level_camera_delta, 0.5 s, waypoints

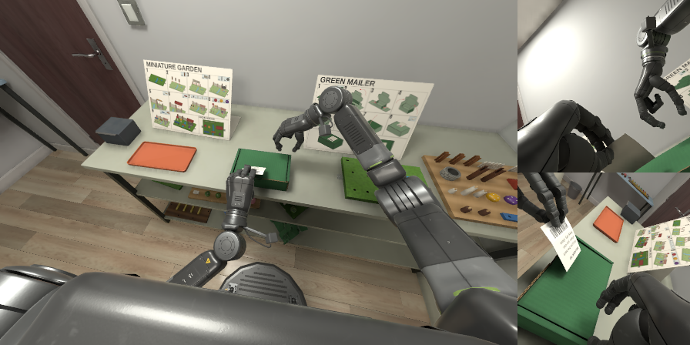R 104 462 453, -1 100 0, -97 -1 24, 37, tips 15 21 124, 24 73 125, 6 73 125, -10 40 66, -21 39 60. L -26 449 325, 14 41 90, -6 91 -41, 0, tips 15 -42 123, 23 -53 125, 6 -53 124, -10 -41 62, -21 -40 56. Base. Head 8 52. Camera 1386, 0 81 59, 100 0 0

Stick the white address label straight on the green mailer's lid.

R500500501500500500499t500500500i500500500m500500500r500501499l500500500 L532509542513499498501t501488496i499505498m500505498r500500497l500499496 B500500500
